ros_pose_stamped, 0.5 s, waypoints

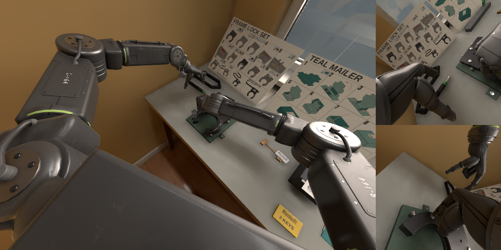R 532 151 835, 9 8 -99, 76 63 12, 0, tips 18 37 68, 14 40 105, 5 37 62, -9 33 56, -19 32 50. L 633 221 892, 0 0 -100, -76 65 0, 81, tips 13 11 103, 20 -89 104, 6 -90 105, -9 -33 55, -18 -33 50. Base. Camera 118 30 1368, 49 22 -84, 40 -91 0
right_pose: {position: {x: 0.5321, y: 0.1505, z: 0.8346}, orientation: {x: 0.425, y: 0.903, z: 0.055, w: 0.025}}
right_gripper: {position: 0.0000}
right_thumb: {thumb_x: 0.0180, thumb_y: 0.0370, thumb_z: 0.0677}
right_index: {index_x: 0.0144, index_y: 0.0404, index_z: 0.1047}
right_middle: {middle_x: 0.0051, middle_y: 0.0366, middle_z: 0.0624}
right_ring: {ring_x: -0.0087, ring_y: 0.0334, ring_z: 0.0557}
right_little: {little_x: -0.0191, little_y: 0.0323, little_z: 0.0501}
left_pose: {position: {x: 0.6332, y: 0.2214, z: 0.8920}, orientation: {x: 0.421, y: -0.907, z: 0.000, w: 0.000}}
left_gripper: {position: 0.0806}
left_thumb: {thumb_x: 0.0131, thumb_y: 0.0109, thumb_z: 0.1029}
left_index: {index_x: 0.0199, index_y: -0.0893, index_z: 0.1041}
left_middle: {middle_x: 0.0057, middle_y: -0.0900, middle_z: 0.1055}
left_ring: {ring_x: -0.0087, ring_y: -0.0334, ring_z: 0.0554}
left_little: {little_x: -0.0180, little_y: -0.0326, little_z: 0.0497}
base: {forward: 0.0000, left: 0.0000, turn_left: 0.000}

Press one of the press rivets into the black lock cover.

right_pose: {position: {x: 0.5340, y: 0.1483, z: 0.8292}, orientation: {x: 0.426, y: 0.903, z: 0.056, w: 0.027}}
right_thumb: {thumb_x: 0.0180, thumb_y: 0.0369, thumb_z: 0.0676}
right_index: {index_x: 0.0140, index_y: 0.0403, index_z: 0.1048}
right_middle: {middle_x: 0.0052, middle_y: 0.0366, middle_z: 0.0623}
right_ring: {ring_x: -0.0085, ring_y: 0.0331, ring_z: 0.0561}
right_little: {little_x: -0.0191, little_y: 0.0323, little_z: 0.0500}
left_pose: {position: {x: 0.6332, y: 0.2214, z: 0.8921}, orientation: {x: 0.421, y: -0.907, z: 0.000, w: 0.000}}
left_thumb: {thumb_x: 0.0122, thumb_y: 0.0111, thumb_z: 0.1028}
left_index: {index_x: 0.0199, index_y: -0.0895, index_z: 0.1041}
left_middle: {middle_x: 0.0056, middle_y: -0.0898, middle_z: 0.1047}
left_ring: {ring_x: -0.0088, ring_y: -0.0333, ring_z: 0.0553}
left_little: {little_x: -0.0177, little_y: -0.0327, little_z: 0.0497}
base: {forward: 0.0000, left: 0.0001, turn_left: 0.000}
